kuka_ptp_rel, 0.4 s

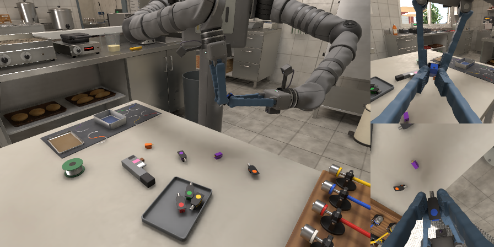R joints 77 10 -70 77 -143 109 102, 608 46 167, 12 21 -97, -96 -24 -17, 18. L joints 69 47 -101 83 8 50 -155, 601 81 157, 26 -97 0, -95 -25 -17, 10. Camera 1241 33 415, -87 -13 -47, -15 99 -1

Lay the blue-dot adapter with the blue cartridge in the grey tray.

R: PTP_REL {A1 -0.34, A2 0.91, A3 0.03, A4 0.45, A5 0.07, A6 -0.39, A7 -0.35}
R: GRIP(0.0)
L: GRIP(0.0)
